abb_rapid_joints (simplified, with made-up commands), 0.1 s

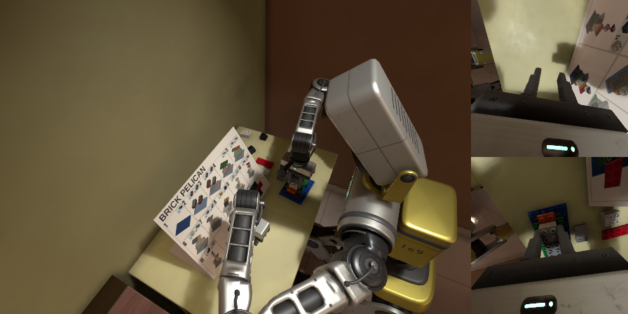R joints 97 33 -90 132 -83 89 16, 284 -78 77, 0 0 -100, 99 -11 0, 30. L joints 110 58 -101 130 -78 88 -26, 330 200 97, 0 0 -100, 99 -10 0, 33. Torso joints 244. Base. Camera 150 495 851, 38 -56 -73, -87 -49 -8
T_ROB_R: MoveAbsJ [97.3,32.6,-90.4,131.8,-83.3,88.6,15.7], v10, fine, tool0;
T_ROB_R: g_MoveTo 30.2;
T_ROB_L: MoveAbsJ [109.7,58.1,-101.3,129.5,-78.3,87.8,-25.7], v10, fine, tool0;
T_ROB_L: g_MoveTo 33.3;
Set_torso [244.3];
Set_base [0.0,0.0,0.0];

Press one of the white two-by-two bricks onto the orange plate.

T_ROB_R: MoveAbsJ [97.0,32.6,-90.6,131.8,-83.7,88.5,15.7], v20, fine, tool0;
T_ROB_R: g_MoveTo 0.0;
T_ROB_L: MoveAbsJ [109.7,58.0,-101.3,129.4,-78.3,87.8,-25.7], v10, fine, tool0;
Set_base [-0.1,-0.1,0.0];
